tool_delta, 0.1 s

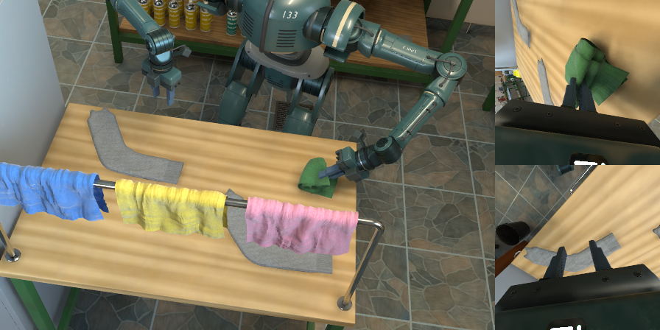R -161 1236 1196, 0 100 0, 80 0 -59, 44. L 323 1357 1021, -74 67 4, 67 74 -3, 7. Base. Camera 2210, 6 79 61, 100 -7 0

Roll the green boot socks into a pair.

R500500500 L500507500501500499498 B500500500
